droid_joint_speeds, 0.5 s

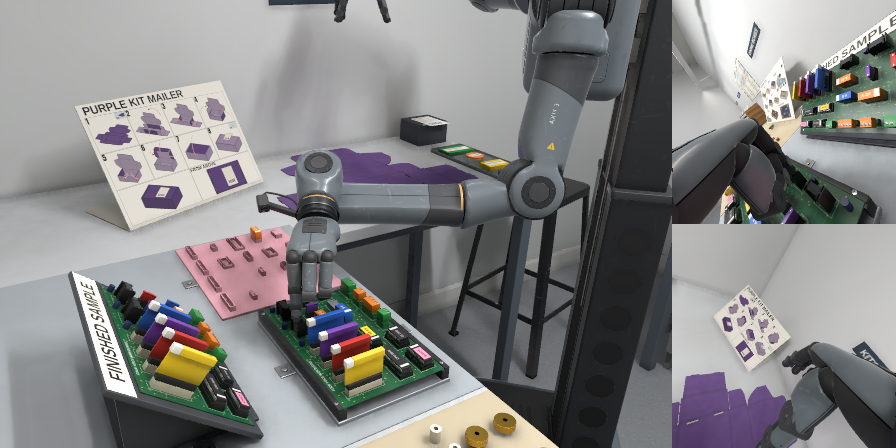R joints 49 74 -17 116 -110 93 -136, 507 -197 1239, 0 0 -100, 100 0 0, 96, tips 17 -13 122, 29 106 123, 6 107 125, -18 107 121. L joints 0 13 14 87 -48 -91 91, 393 590 911, -10 40 -91, 25 -88 -41, 0, tips 23 -43 81, 24 -47 124, 6 -44 75, -13 -40 67. Torso joints 755. Base. Camera 159 1225 1342, 26 -88 -41, -96 -28 0

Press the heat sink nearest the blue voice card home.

[0.03, -0.02, -0.02, -0.01, -0.02, 0.01, 0.00, 0.00, 0.000, 0.000, 0.000, 0.000, 0.000, 0.000, 0.000, 0.000, 0.000, 0.000, 0.000, 0.000, 0.01, 0.00, -0.01, -0.08, 0.00, 0.04, 0.06, 1.00, 0.000, 0.000, 0.000, 0.000, -0.002, 0.001, 0.000, 0.000, 0.000, 0.000, 0.000, 0.000, -0.001, 0.000, 0.000, 0.000]
